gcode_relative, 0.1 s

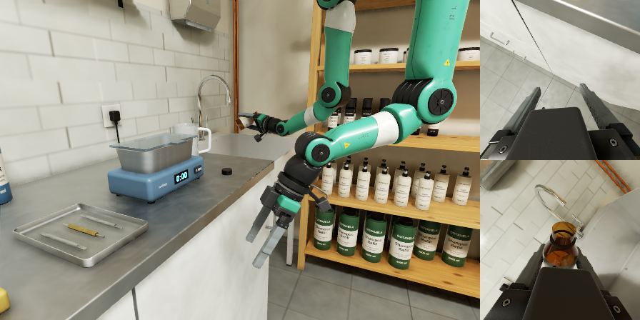R 248 -537 1008, 59 -80 4, -43 -36 -83, 55. L 329 200 827, 48 0 -88, 0 -100 0, 80. Base. Camera 424 689 1160, -12 -96 -27, -99 13 -1

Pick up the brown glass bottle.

T1 G91 G1 X-0.1 Y-0.2 Z0.6 A5.3 B-10.1 C0.7 S44.0
